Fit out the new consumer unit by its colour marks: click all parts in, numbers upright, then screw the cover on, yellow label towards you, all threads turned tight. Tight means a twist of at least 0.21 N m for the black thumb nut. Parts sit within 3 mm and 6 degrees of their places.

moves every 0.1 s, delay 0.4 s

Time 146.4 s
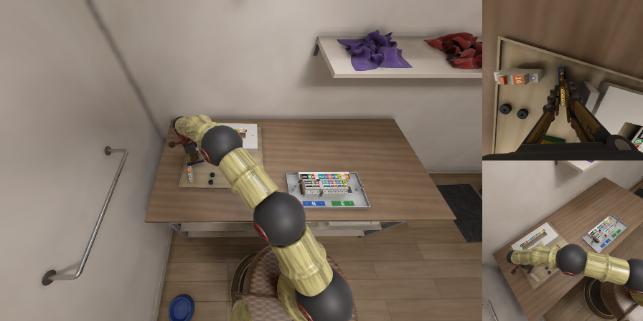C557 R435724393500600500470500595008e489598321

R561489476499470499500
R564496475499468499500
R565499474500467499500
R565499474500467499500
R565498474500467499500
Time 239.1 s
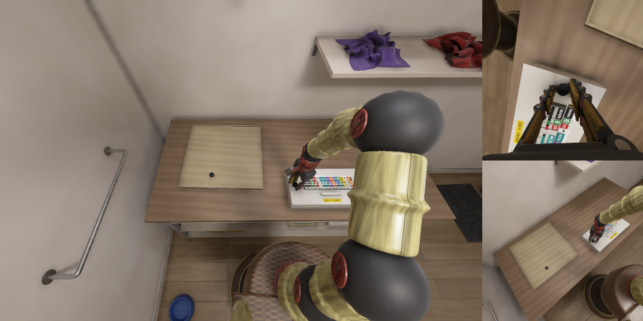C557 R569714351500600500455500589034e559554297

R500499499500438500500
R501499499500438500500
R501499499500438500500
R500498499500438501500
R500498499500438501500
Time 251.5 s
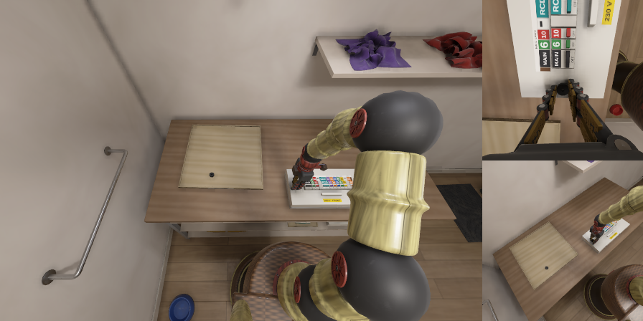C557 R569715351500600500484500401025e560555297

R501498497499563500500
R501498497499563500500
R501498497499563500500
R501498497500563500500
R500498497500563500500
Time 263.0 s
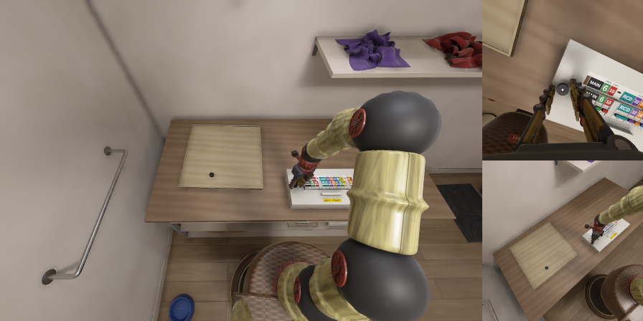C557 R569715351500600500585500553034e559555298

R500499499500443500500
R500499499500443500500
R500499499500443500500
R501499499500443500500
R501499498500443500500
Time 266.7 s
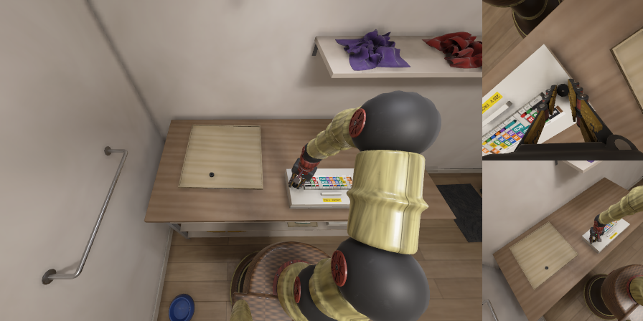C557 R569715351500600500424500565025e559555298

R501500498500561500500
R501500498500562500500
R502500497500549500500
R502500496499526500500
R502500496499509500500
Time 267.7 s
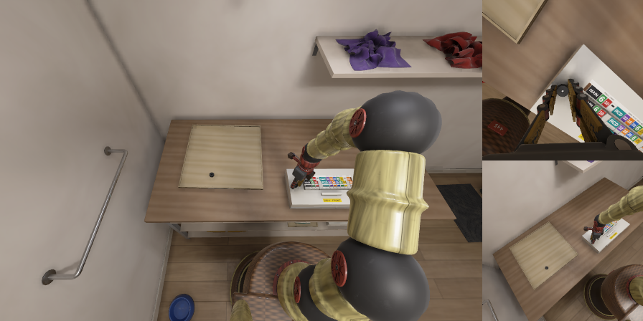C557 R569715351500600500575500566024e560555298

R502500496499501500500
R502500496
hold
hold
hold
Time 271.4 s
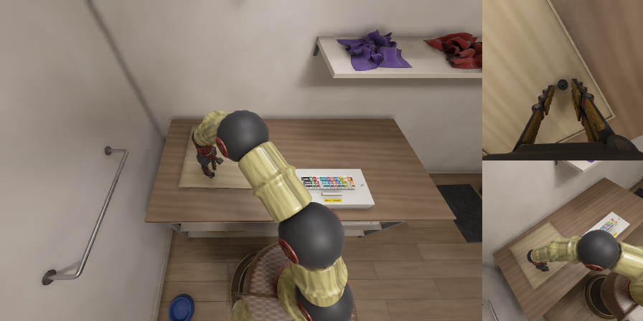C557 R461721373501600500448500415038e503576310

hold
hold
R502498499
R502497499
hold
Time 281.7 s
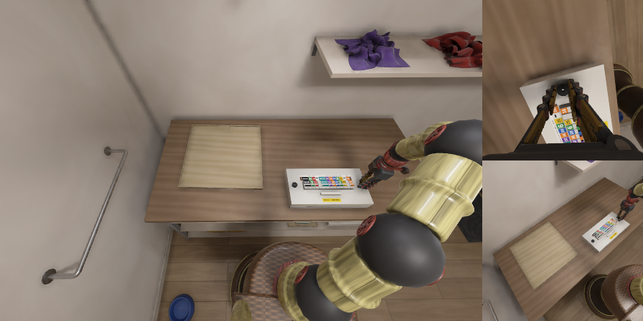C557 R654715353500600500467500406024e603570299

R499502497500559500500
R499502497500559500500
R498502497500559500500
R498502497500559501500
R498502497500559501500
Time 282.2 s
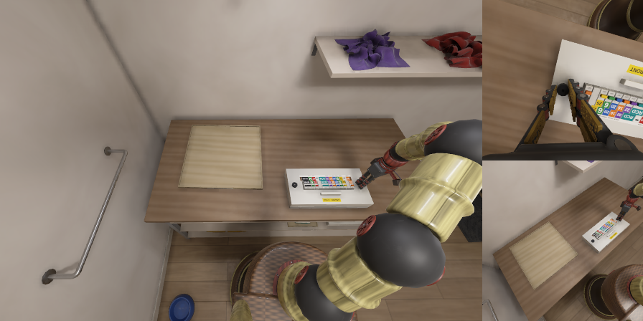C557 R655715352500600500400500491024e603570298

R497502497500559501500
R497502497500559500500
R497502498500559501500
R497502498500559501500
R497502498500559500500
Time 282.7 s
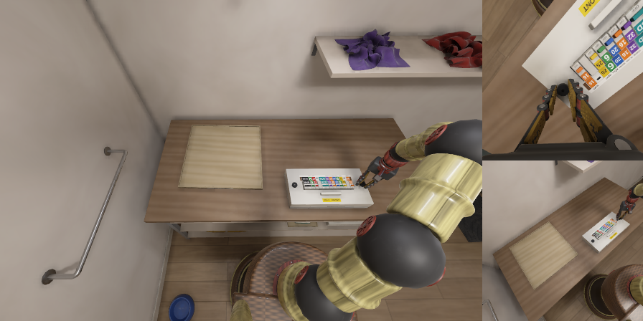C557 R654715352500600500433500575024e603570298

R497502498500559500500
R497502499500559501500
R497502499500559501500
R497502499500559500500
R498502499500559500500
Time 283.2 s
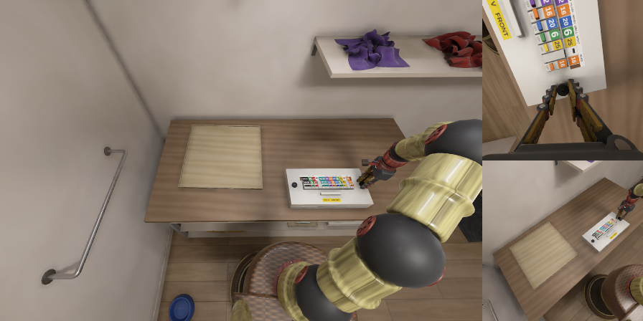C557 R654715352500600500540500592024e603570298

R498502500500559501500
R498502500500560500500
R498502500500556500500
R498502500500536501500
R498502499500515500500
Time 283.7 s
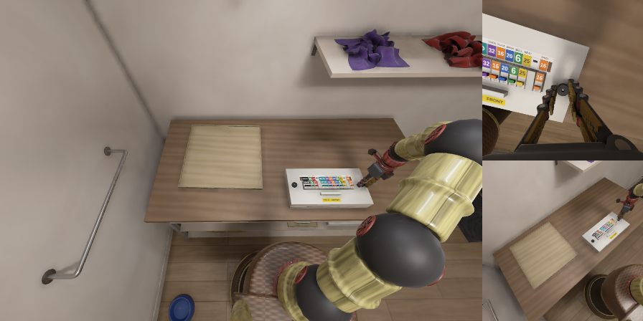C557 R654715352500600500599500512024e603570299

hold
hold
R498502499500500500510
hold
hold
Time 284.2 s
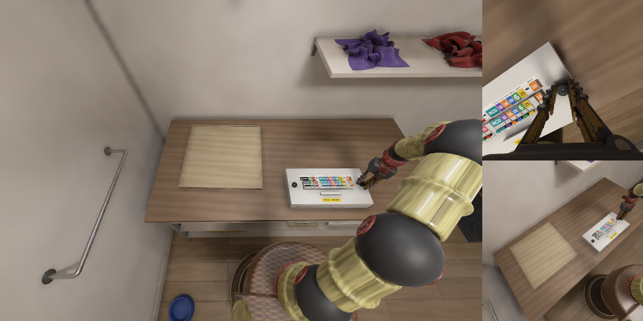C557 R654715353500600500587500451024e603570299

hold
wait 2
R499499499500496500500
R500499498500475500500
R500498497501452500500
R500498496500440500500
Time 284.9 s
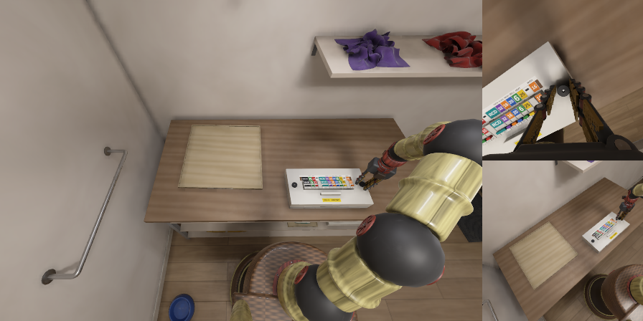C557 R654716352500600500587500451034e603570299

R500497496500438500500
R500497498500438500500
R499498499500437500500
R499498499500437500500
R499498499500437500500
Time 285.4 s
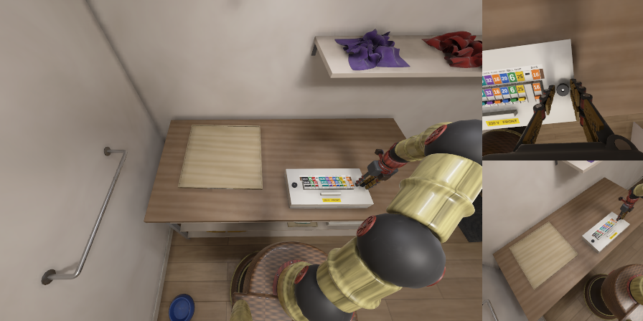C557 R654716352500600500600500504035e603570298

R499498499501438500500
R499498499501438500500
R499498499500438500500
R499498499500437500500
R499498500500437500500
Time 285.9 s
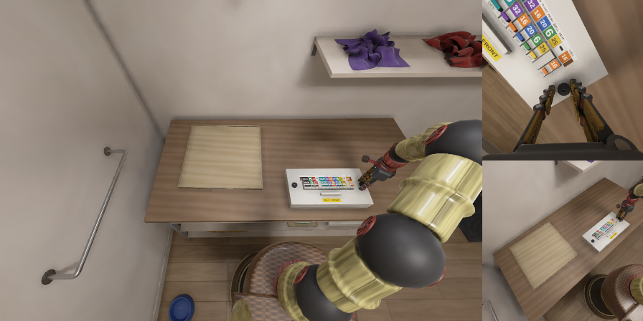C557 R654715351500600500541500591035e603570298

R499498499500438500500
R499498499500438500500
R499498499501437500500
R499498499501437500500
R499498499500438499500
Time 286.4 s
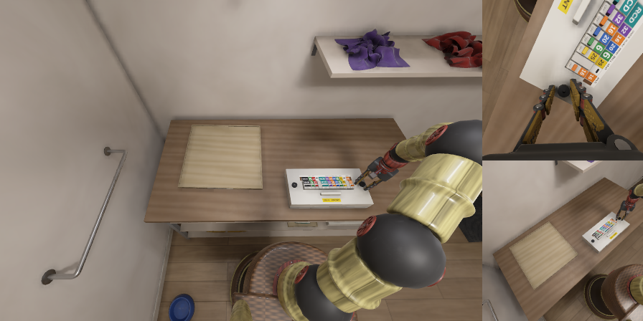C557 R654715351500600500428500569035e603570298

R499498499500438499500
R499498500500438500500
R499498499500437500500
R499498499501437500500
R499498499501438500500
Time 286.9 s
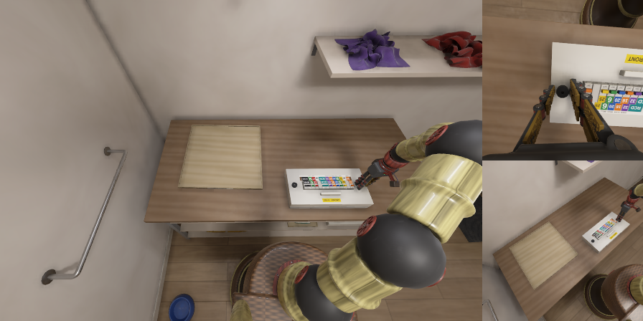C557 R654715351500600500406500466035e602570298

R499498499500438500500
R499498499500437500500
R499499499500441500500
R499498499501462500500
R499498499
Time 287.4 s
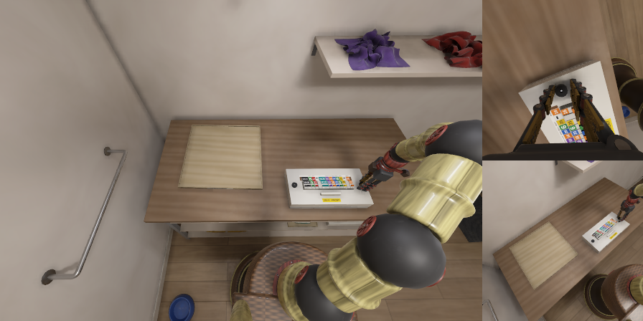C557 R654715351500600500478500403035e603570298

hold
hold
R499498499500500500480
hold
hold
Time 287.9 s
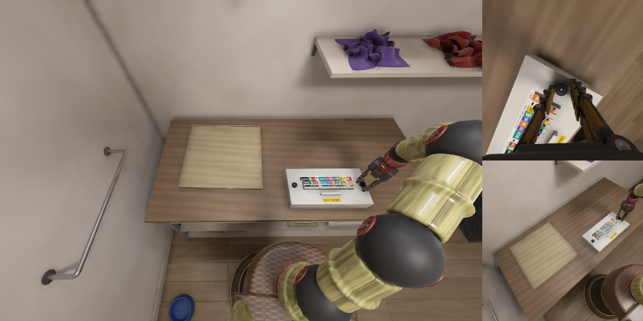C557 R654715351500600500553500415035e603570298

hold
hold
hold
hold
hold
hold
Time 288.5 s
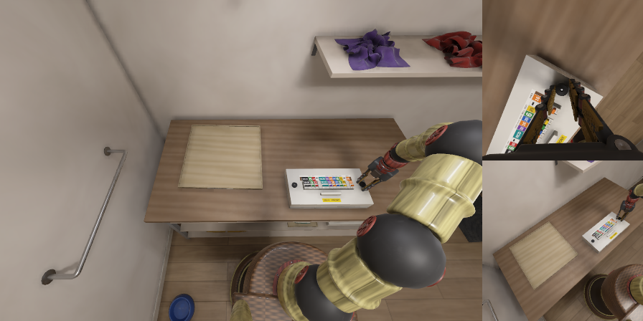C557 R654715351499600500553501415025e603570298

hold
R500498497500504499500
R500498497500525499500
R500498497499548500500
R500498497499560500500
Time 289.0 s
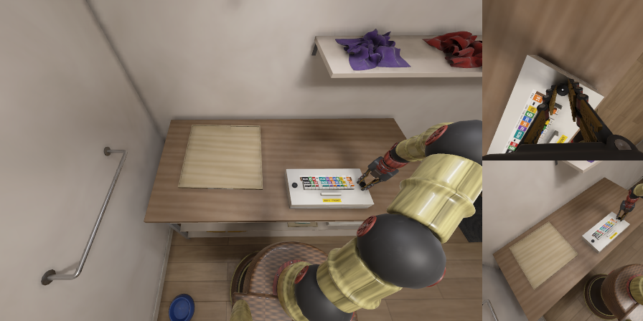C557 R654715351499600500553501415024e603570297

R500498496499563500500
R500498496499564500500
R500498496499564500500
R500498496499563500500
R500498495499563500500
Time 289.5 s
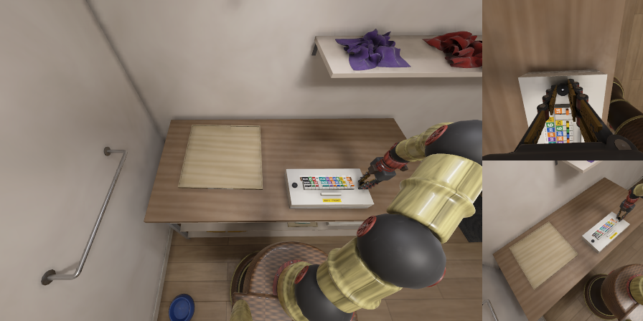C557 R654715352500600501479501402024e603570297

R500498495499563501500
R500498495499564501500
R499498495499564501500
R499498495499563501500
R499498495499563501500
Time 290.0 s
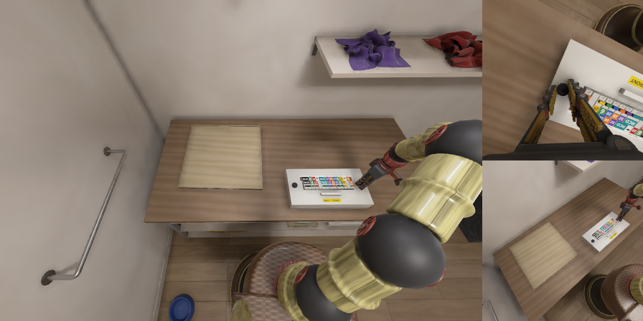C557 R654715352500600501403501476024e603570297

R499498495499564501500
R499498495500564501500
R498498495500563501500
R498498496500563501500
R498498496500564501500
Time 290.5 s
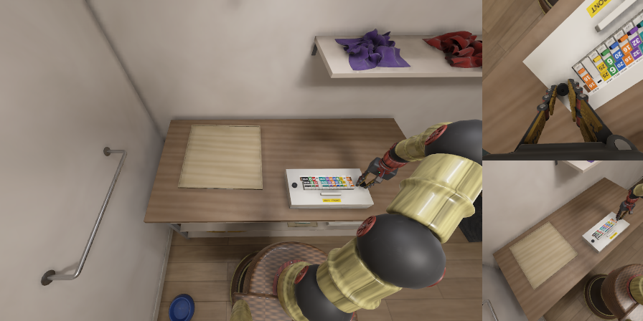C557 R654716351501600500427500569024e602570297

R498498496500564501500
R498498496500564501500
R499498497500563501500
R499498497500563500500
R499498497499563500500
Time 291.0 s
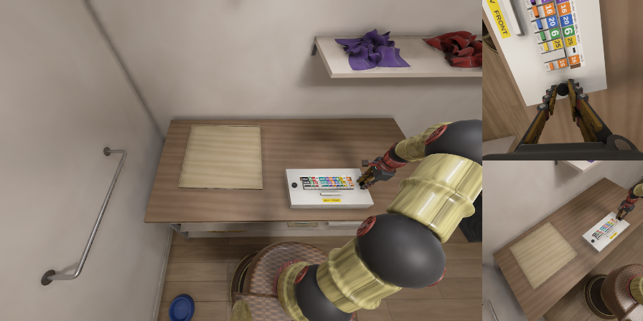C557 R654716351500600500530500595024e602570297

R499498497499564500500
R499498497500564500500
R499498497500560500500
R500498497499539501500
hold
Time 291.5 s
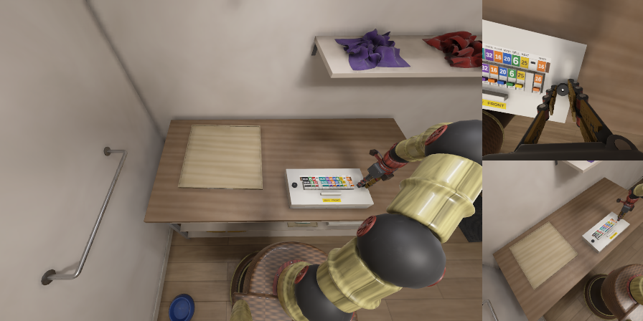C557 R654716351500600500599500515024e603570298

R500498497500503500500
Re506499507
hold
hold
hold
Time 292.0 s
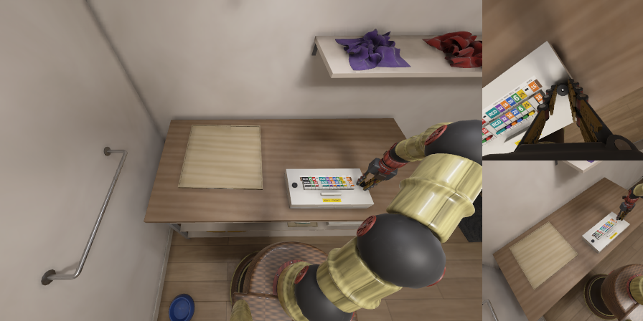C557 R654716351500600500586500450024e603570297

R500498497500500500510
hold
hold
hold
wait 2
R498499500500496500500
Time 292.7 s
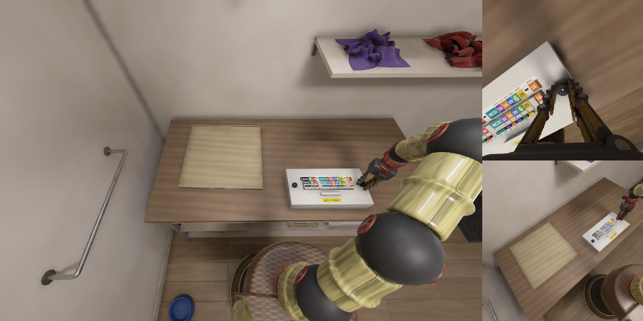C557 R654716351500600500586500450024e603569298

R498499500500476500500
R499499499500453500500
R499499499500440500500
R499498499500438500500
R499498500500438500500
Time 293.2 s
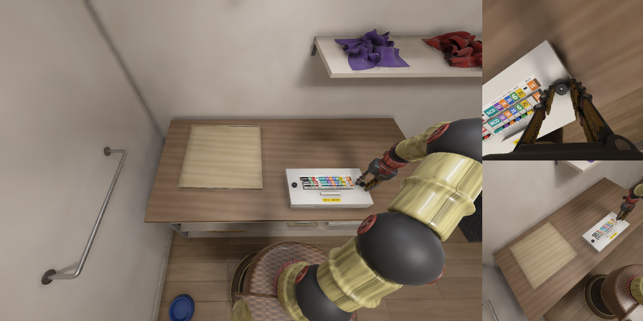C557 R654716351500600500592500461034e603569299

R499498499501438500500
R499498499501438500500
R499498498500438500500
R499499499500438500500
R499499499500438500500
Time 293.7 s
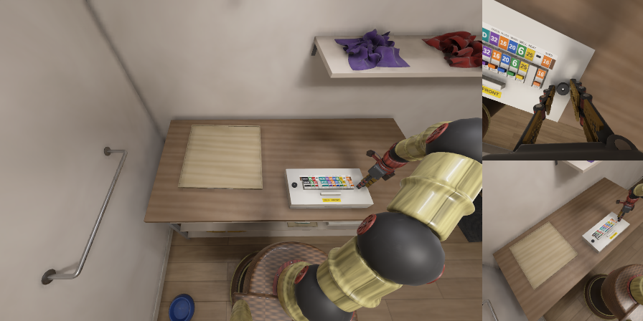C557 R654716352500600500584500554034e603569299

R499498499500438500500
R499498499500438500500
R499498499500438500500
R499498499500438500500
R499498499500437500500
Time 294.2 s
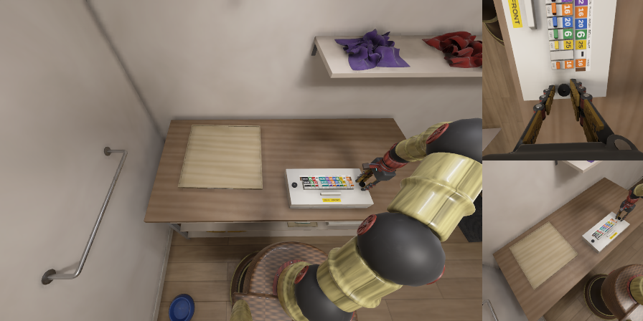C557 R654716351500600500479500598034e603569299

R499498499501437500500
R499499499501438500500
R499498499500438500500
R499499500500438500500
R499499500500438500500
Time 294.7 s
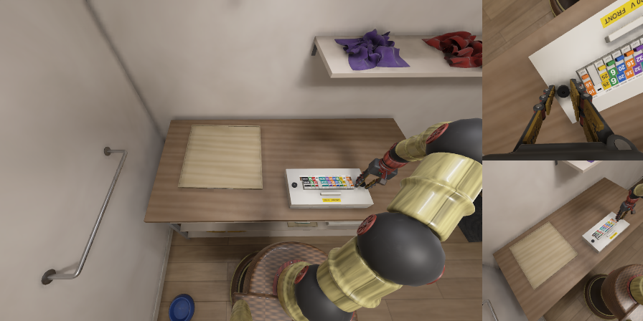C557 R654716351500600500406500535034e603569299

R499499499501438500500
R499499499501438500500
R499499499501438500500
R498498499500438500500
R499499499500438500500
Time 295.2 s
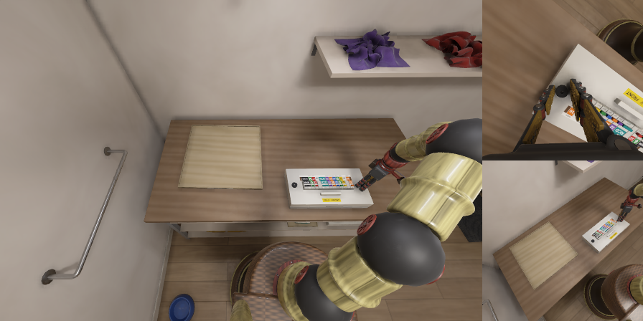C557 R654716351500600500427500432034e603570299

R499499499500442500500
R499498498501462500500
hold
R499499499500497500500
Re503500505
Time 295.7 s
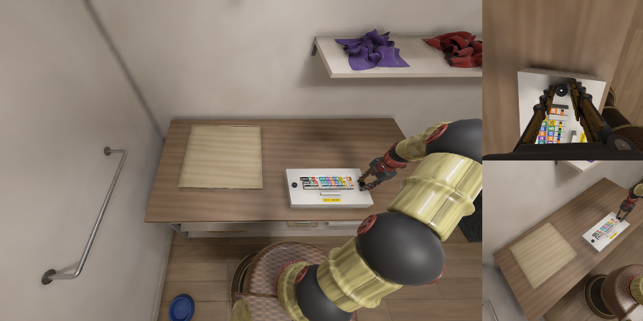C557 R654716351500600500527500404034e603570299

hold
hold
R499498500501501500490
R499498500501501500490
R499499499500500500481
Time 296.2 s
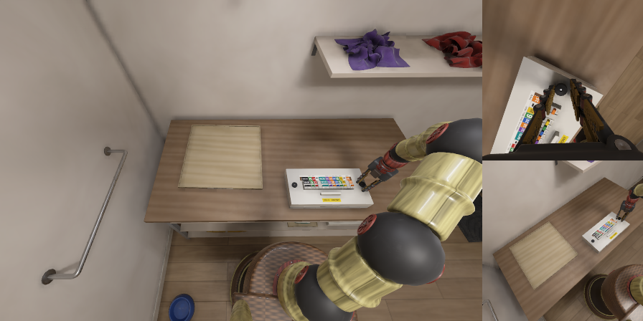C557 R654716351500600500549500413034e603569299

hold
hold
hold
hold
hold
